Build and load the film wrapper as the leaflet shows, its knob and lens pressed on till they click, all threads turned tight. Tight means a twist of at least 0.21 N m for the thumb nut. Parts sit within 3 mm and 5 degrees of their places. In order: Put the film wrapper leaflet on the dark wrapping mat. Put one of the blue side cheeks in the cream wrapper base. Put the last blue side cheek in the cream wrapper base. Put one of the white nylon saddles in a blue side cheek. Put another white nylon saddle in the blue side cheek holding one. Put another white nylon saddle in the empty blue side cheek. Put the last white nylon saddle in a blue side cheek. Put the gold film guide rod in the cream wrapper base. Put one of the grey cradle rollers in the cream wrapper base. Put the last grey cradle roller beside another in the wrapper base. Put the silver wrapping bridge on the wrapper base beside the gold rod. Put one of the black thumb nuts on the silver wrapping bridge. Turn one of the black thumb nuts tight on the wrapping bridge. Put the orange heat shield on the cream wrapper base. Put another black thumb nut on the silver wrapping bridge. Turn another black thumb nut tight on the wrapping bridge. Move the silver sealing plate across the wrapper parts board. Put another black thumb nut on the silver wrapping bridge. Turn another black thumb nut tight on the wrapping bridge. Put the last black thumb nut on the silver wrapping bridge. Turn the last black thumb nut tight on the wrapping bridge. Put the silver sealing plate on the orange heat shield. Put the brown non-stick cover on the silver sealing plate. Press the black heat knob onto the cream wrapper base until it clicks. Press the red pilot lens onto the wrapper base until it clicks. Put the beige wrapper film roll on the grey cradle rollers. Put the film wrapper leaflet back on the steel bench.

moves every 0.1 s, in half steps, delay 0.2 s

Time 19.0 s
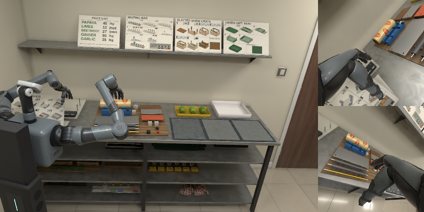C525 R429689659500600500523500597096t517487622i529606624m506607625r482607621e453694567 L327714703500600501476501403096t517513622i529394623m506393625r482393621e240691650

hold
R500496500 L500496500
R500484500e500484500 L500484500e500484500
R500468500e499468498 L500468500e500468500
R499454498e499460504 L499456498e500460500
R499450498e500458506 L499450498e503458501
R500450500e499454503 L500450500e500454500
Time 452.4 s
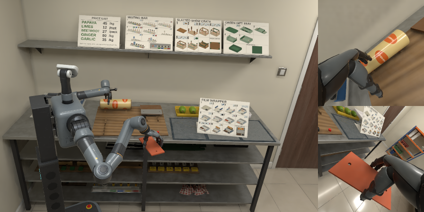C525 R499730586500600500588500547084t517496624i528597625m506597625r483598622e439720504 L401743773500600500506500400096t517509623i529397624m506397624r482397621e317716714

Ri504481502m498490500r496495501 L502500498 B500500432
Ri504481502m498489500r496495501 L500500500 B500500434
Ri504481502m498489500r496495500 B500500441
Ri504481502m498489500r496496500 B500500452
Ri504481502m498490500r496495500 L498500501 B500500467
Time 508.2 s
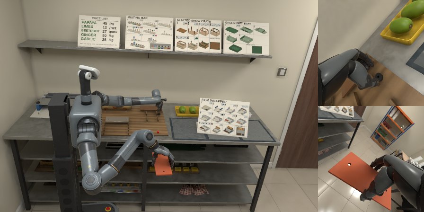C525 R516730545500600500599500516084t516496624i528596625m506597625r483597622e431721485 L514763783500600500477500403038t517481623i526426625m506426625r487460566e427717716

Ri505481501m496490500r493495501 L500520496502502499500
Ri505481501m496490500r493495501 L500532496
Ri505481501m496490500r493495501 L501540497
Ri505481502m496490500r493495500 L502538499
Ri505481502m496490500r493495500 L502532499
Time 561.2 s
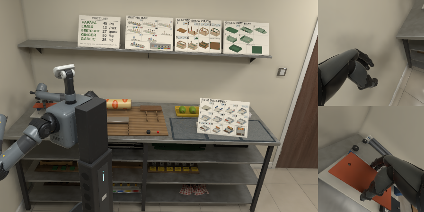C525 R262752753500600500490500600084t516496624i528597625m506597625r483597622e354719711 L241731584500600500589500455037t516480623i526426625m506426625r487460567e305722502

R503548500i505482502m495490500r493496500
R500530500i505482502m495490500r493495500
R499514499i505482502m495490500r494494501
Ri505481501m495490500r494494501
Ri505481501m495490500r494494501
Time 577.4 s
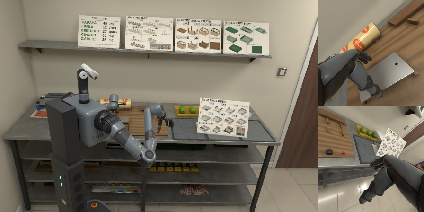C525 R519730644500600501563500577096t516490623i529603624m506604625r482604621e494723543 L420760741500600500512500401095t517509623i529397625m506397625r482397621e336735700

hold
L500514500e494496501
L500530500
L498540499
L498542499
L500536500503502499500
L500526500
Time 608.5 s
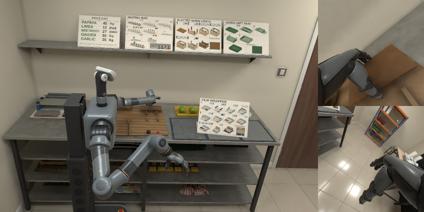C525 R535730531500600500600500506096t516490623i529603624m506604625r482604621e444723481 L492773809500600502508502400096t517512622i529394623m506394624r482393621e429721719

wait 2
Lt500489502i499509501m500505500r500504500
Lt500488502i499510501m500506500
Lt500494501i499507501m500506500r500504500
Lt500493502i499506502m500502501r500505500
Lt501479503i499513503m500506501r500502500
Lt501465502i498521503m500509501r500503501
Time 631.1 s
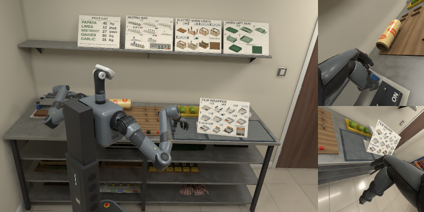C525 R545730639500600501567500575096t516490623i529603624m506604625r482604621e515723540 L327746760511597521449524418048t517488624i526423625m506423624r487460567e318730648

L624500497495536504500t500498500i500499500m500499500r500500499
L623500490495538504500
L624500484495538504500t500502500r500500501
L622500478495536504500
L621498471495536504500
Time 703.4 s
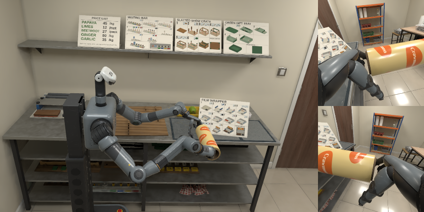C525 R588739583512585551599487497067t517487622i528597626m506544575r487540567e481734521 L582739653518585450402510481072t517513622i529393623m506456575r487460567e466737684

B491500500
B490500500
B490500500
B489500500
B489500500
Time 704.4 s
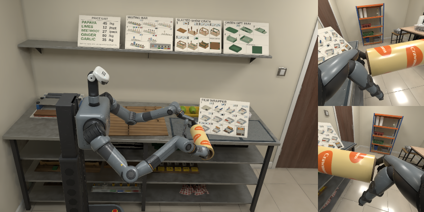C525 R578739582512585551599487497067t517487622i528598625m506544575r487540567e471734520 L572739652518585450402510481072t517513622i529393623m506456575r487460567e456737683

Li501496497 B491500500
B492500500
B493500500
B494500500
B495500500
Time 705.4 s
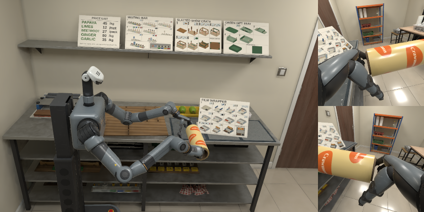C525 R570739581512585551599487497066t517487622i528595626m506544575r487540567e463734520 L564739651518585450402510481072t517513622i529393623m506456575r487460567e448737683

B498500500
Ri500500501 B496500500
Ri500499500 B495500500
B494500500
B494500500
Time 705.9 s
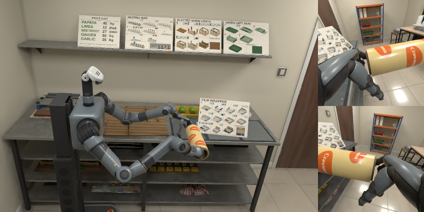C525 R570739581512585551599487497067t517487622i528597626m506544575r487540567e462734520 L564739651518585450402510481072t517513622i529393623m506456575r487460567e447737683

Ri500502500 B493500500
Ri500502500 B492500500
B491500500
B490500500
B489500500
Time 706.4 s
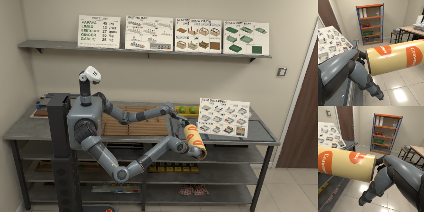C525 R566739581512585551599487497066t517487622i528596626m506544575r487540567e459734520 L560739651518585450402510481072t517513622i529393623m506456575r487460567e444737683

Ri500502499 B489500500
B490500500
B490500500
B490500500
B490500500
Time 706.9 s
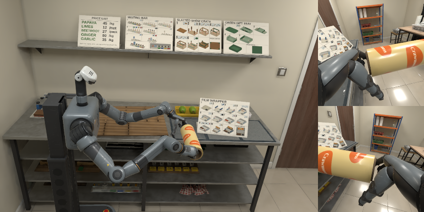C525 R560739580512585551599487497066t517487622i528596626m506544575r487540567e453734519 L554739650518585450402510481072t517513622i529393623m506456575r487460567e438737682

Ri500500501 B490500500
Ri500499501 B491500500
B492500500
Ri500499500 B493500500
Ri500501499 B494500500
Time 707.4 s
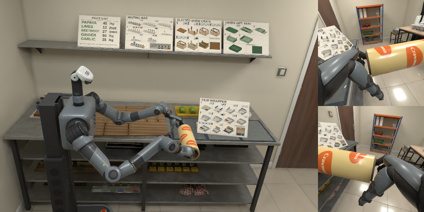C525 R555739580512585551599487497067t517487622i528597626m506544575r487540567e448734519 L549739650519585450402510481072t517513622i529393623m506456575r487460567e433737682

Ri500502499 B495500500
Ri500503499 B497500500
B498500500
hold
hold
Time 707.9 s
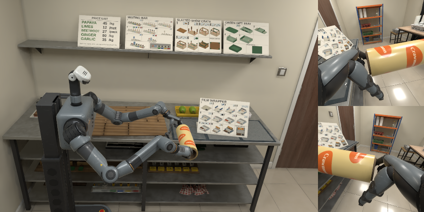C525 R552739580513585551599487497066t517487622i528596626m506544575r487540567e445734518 L546739650519585450402510481072t517513622i529393623m506456575r487460567e430737681

B498500500
B497500500
Ri500499500 B496500500
B495500500
B494500500
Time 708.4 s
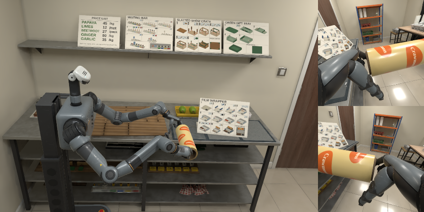C525 R551740580512585551599487497067t517487622i528597625m506544575r487540567e444734518 L545739650518585450402510481072t517513622i529393623m506456575r487460567e429737681

B493500500
B492500500
B491500500
Ri500499500 B490500500
B490500500
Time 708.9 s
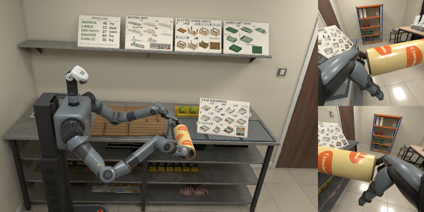C525 R548739579512585551599487497066t517487622i528596626m506544575r487540567e440734518 L542739649518585450402510481072t517513622i529393623m506456575r487460567e426737681

B490500500
Ri500499501 B490500500
Li501495497 B489500500
B489500500
B490500500
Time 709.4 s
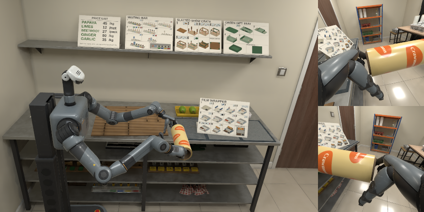C525 R542739579512585551599487497065t517487622i528594626m506544575r487540567e435734518 L536739649518585450402510481072t517513622i529393623m506456575r487460567e420737681

Ri500502499 B491500500
Ri500503499 B491500500
Ri500504499 B491500500
Ri500504499 B492500500
B494500500
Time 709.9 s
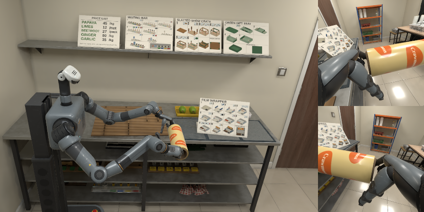C525 R537739579513585551599487497065t517487622i528594626m506544575r487540567e430734517 L531739649518585450402510481072t517513622i529393623m506456575r487460567e415737680

B495500500
B496500500
B497500500
hold
Ri500499500
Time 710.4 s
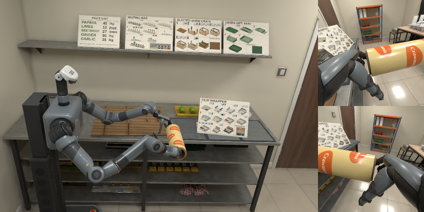C525 R534739578512585551599487497067t517487622i528597625m506544575r487540567e426734517 L527739648518585450402510481072t517513622i529393623m506456575r487460567e411737680

B499500500
Li501496497 B498500500
B496500500
B495500500
Ri500500501 B494500500
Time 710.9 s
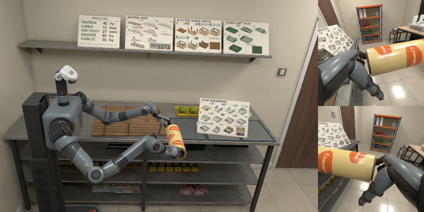C525 R533740578512585551599487497066t517487622i528596626m506544575r487540567e425734517 L527739648518585450402510481072t517513622i529393623m506456575r487460567e411737680

Ri500499500 B493500500
Ri500499500 B492500500
B492500500
Ri500502500 B491500500
B490500500
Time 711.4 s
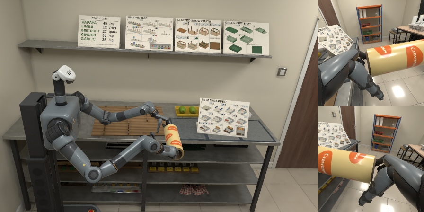C525 R530739578512585551599487497065t517487622i528594626m506544575r487540567e422734517 L523739648518585450402510481072t517513622i529393623m506456575r487460567e407737680

B490500500
B490500500
Ri500502499 B489500500
B489500500
Ri500503499 B490500500
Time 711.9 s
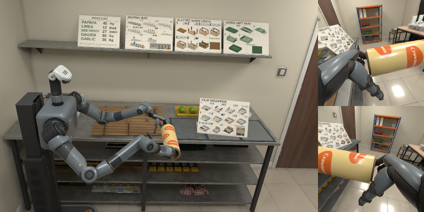C525 R524739578513585551599487497066t517487622i528595626m506544575r487540567e417734516 L518739648519585450402510481072t517513622i529393623m506456575r487460567e402737679

B490500500
B491500500
Ri500501500 B492500500
B492500500
Ri500499500 B493500500
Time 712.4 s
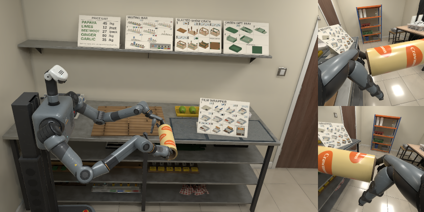C525 R519739577512585551599487497067t517487622i528597625m506544575r487540567e411734516 L512739647518585450402510481072t517513622i529393623m506456575r487460567e396737679

B494500500
B495500500
hold
B498500500
hold
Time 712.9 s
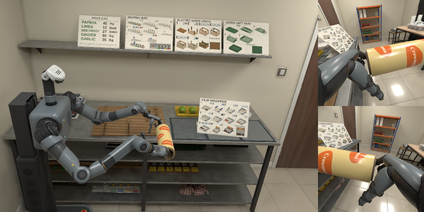C525 R515739577512585551599487497066t517487622i528596626m506544575r487540567e408734516 L509739647518585450402510481072t517513622i529393623m506456575r487460567e393737679

hold
B498500500
Ri500500501 B495500500
B494500500
Ri500499500 B493500500
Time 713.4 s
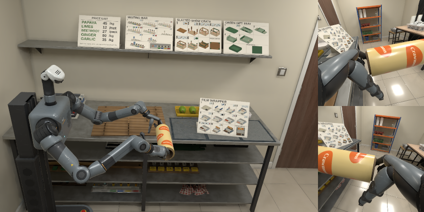C525 R514739577512585551599487497066t517487622i528596626m506544575r487540567e407734516 L508739647518585450402510481072t517513622i529393623m506456575r487460567e392737678

Ri500500499 B492500500
Ri500502499 B490500500
Ri500505499 B490500500
B490500500
B490500500
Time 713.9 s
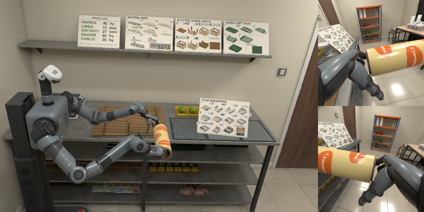C525 R510739577512585551599487497066t517487622i528595626m506544575r487540567e403734515 L504739647518585450402510481072t517513622i529393623m506456575r487460567e388737678

B490500500
B492500500
B493500500
B494500500
Ri500501499 B495500500
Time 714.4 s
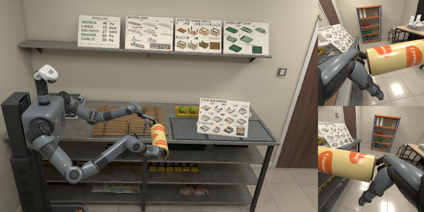C525 R505739576513585551599487497067t517487622i528599626m506544575r487540567e398734515 L499739646519585450402510481072t517513622i529393623m506456575r487460567e383737678

hold
hold
Ri500501500 B500500502
B500500505
Ri500499500 B500500508
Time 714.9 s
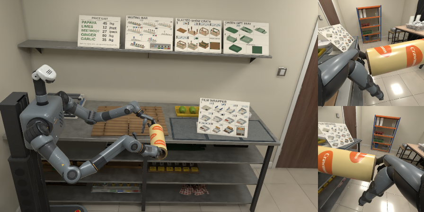C525 R503739576513585551599487497067t517487622i528598625m506544575r487540567e396734515 L497739646519585450402510481072t517513622i529393623m506456575r487460567e381737678

Ri500498500 B500500511
B500500513
Ri500499501 B500500515
Ri500499501 B500500515
B500500516
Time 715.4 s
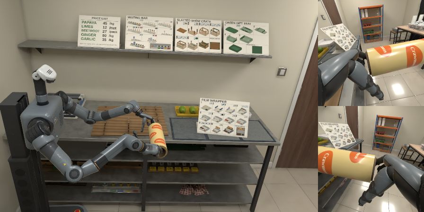C525 R503739581511585552599487500066t517487622i528596625m506544575r487540567e398734517 L495739651520585451403510478072t517513622i529393623m506456575r487460567e378737679

Ri500499500 B500500516
B500500517
Ri500501499 B500500516
Ri500502499 B500500515
Ri500503499 B500500514
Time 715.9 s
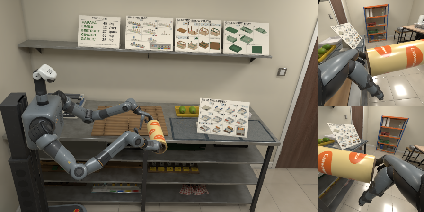C525 R504739592508585552599487506065t517487622i528594626m506544575r487540567e402734522 L491739662523585452404510472072t517513622i529393623m506456575r487460567e373737683

B500500512
Ri500501500 B500500510
B500500507
Ri500499500 B500500505
Ri500499500
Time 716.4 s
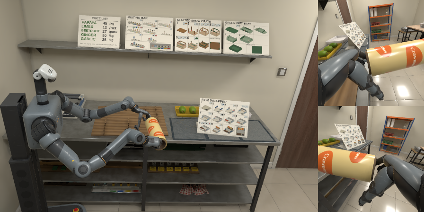C525 R503739602505585552599487511066t517487622i528596625m506544575r487540567e405734526 L487739670525585453406510468072t517513622i529393623m506456575r487460567e368737685

B500500502
B500500503
Ri500500501 B500500506
Ri500499501 B500500509
Ri500499500 B500500512
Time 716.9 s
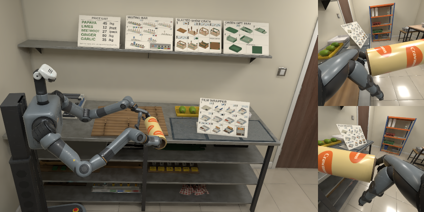C525 R503739604504585553598487512066t517487622i528595626m506544575r487540567e406734527 L486739672526585454406510466072t517513622i529393623m506456575r487460567e367737686

B500500513
Ri500502499 B500500515
Ri500503499 B500500516
Ri500503500 B500500516
Ri500502500 B500500516
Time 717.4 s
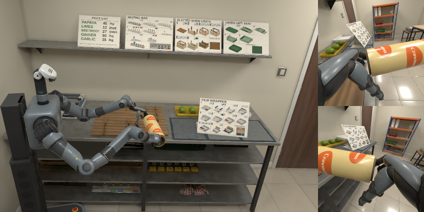C525 R502739612502585553598487516065t517487622i528593626m506544575r487540567e409734531 L483739679528585455408510462072t517513622i529393623m506456575r487460567e363737688

B500500516
B500500516
B500500515
Ri500501499 B500500514
Ri500502499 B500500512
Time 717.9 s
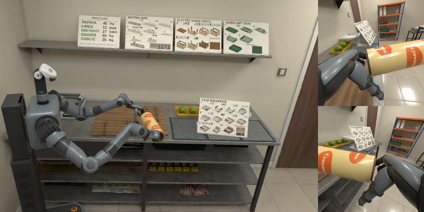C525 R501739623499585553597487522066t517487622i528596626m506544575r487540567e413734536 L477739689531585457410510457072t517513622i529393623m506456575r487460567e357737690

B500500509
Ri500502500 B500500506
Ri500501500 B500500504
Ri500499500
Ri500499500 B500500502
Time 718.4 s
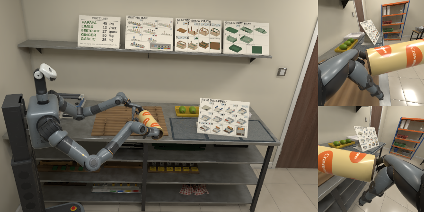C525 R499739630497585553596487526067t517487622i528597625m506544575r487540567e415734540 L473739696532585458412510453072t517513622i529393623m506456575r487460567e353737692

B500500504
B500500506
Ri500499500 B500500509
B500500512
B500500514
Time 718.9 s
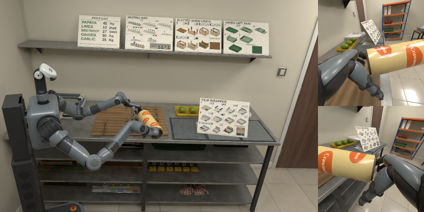C525 R499739633496585553595487528066t517487622i528596626m506544575r487540567e415734541 L471739697533585458413510452072t517513622i529393623m506456575r487460567e351737692

Ri500499501 B500500515
B500500516
B500500517
B500500517
Ri500502499 B500500516
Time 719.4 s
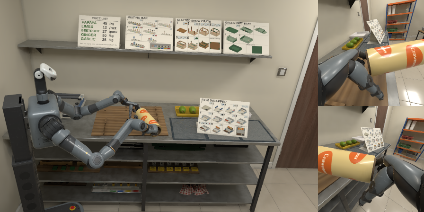C525 R496739642493585552594487532065t517487622i528594626m506544575r487540567e418734546 L466739705535585460416510447072t517513622i529393623m506456575r487460567e346737693

Ri500503499 B500500515
Ri500504499 B500500514
B500500513
Ri500503499 B500500512
B500500510
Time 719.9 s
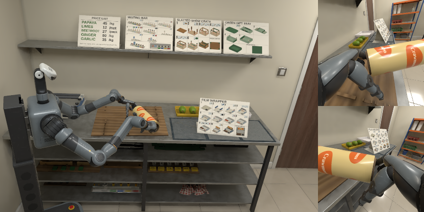C525 R493739652490585552592487538066t517487622i528595626m506544575r487540567e420734552 L459739714537585462419510443072t517513622i529393623m506456575r487460567e340737695

B500500507
Ri500501500 B500500504
hold
Ri500499500 B500500501
Ri500499500 B500500503
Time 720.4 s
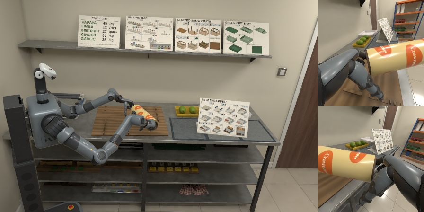C525 R491739658489585551590487541067t517487622i528597625m506544575r487540567e422734556 L454739718539585463421510440072t517513622i529393623m506456575r487460567e336737695

B500500506
B500500510
Ri500499500 B500500513
B500500514
B500500515
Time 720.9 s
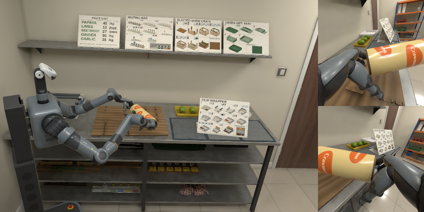C525 R490739661488585551590487543066t517487622i528596626m506544575r487540567e422734557 L452739720539585464422510439072t517513622i529393623m506456575r487460567e335737696

Ri500499501 B500500516
B500500517
B500500516
B500500516
Ri500502499 B500500516
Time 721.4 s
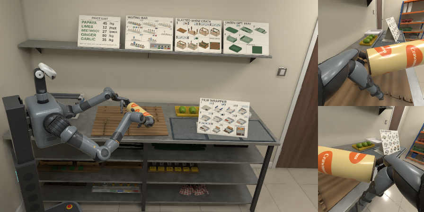C525 R486739671485585551587487548065t517487622i528594626m506544575r487540567e424734563 L445739728541585466425510434072t517513622i529393623m506456575r487460567e329737696

Ri500503499 B500500515
Ri500504499 B500500513
B500500511
Ri500503499 B500500509
B500500506
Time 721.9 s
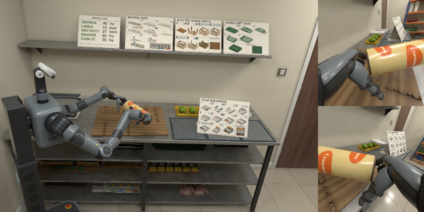C525 R481739680482585550584487553066t517487622i528595626m506544575r487540567e425734569 L436739735543585469429510430072t517513622i529393623m506456575r487460567e322737697

B500500504
Ri500501500
B500500502
Ri500499500 Li501495497 B500500504
Ri500499500 B500500507
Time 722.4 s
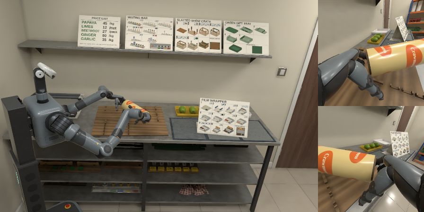C525 R479739684481585549583487554067t517487622i528598625m506544575r487540567e426734572 L433739737544585470431510428072t517513622i529393623m506456575r487460567e320737697

B500500510
B500500512
Ri500499500 B500500514
B500500515
B500500516
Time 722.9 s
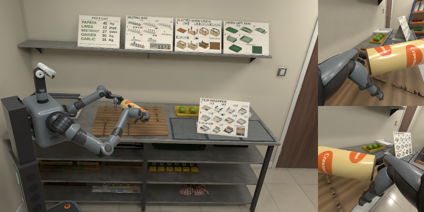C525 R476739688479585549581487557066t517487622i528596626m506544575r487540567e426734575 L429739740544585471433510427072t517513622i529393623m506456575r487460567e317737697

B500500516
Ri500499501 B500500517
B500500516
B500500516
B500500514
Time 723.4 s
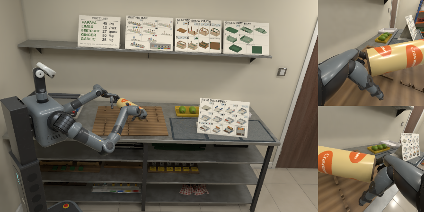C525 R470739697477585547578487562066t517487622i528595626m506544575r487540567e427734581 L420739747546585474437510423072t517513622i529393623m506456575r487460567e311737696

Ri500502499 Li501496497 B500500513
Ri500503499 B500500511
Ri500504499 B500500509
B500500506
Ri500503499 B500500503
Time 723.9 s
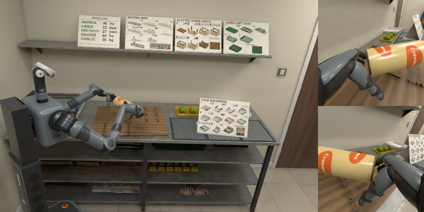C525 R464739705474585546574487566065t517487622i528594626m506544575r487540567e427734587 L412739752548585476442510419072t517513622i529393623m506456575r487460567e305737696

hold
B500500502
B500500504
Ri500501500 B500500507
Ri500499500 Li501496498 B500500510
